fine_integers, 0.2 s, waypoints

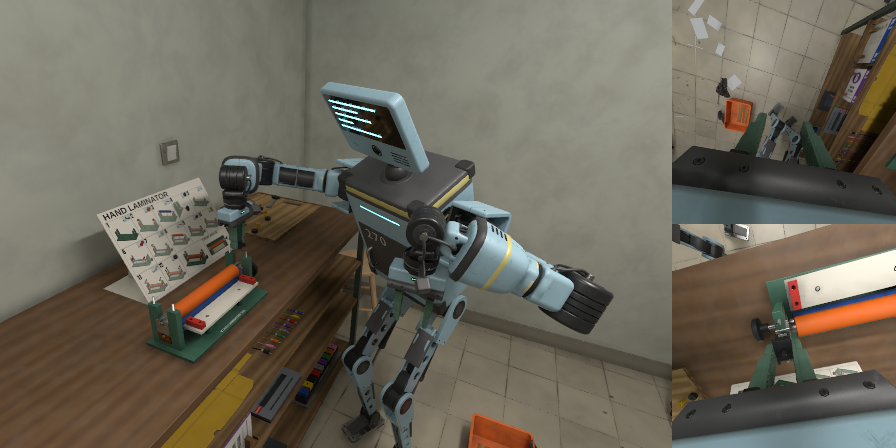R 505 -252 174, 1 0 -100, 87 49 1, 23. L 380 338 221, 0 0 -100, 51 -86 0, 48. Base. Camera 927 744 719, -57 -71 -41, -79 61 5
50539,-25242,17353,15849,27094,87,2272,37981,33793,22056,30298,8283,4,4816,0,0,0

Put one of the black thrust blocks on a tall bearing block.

50423,-25323,17353,15849,27093,87,38,37967,33776,22063,30295,8285,6,4816,-3,0,0
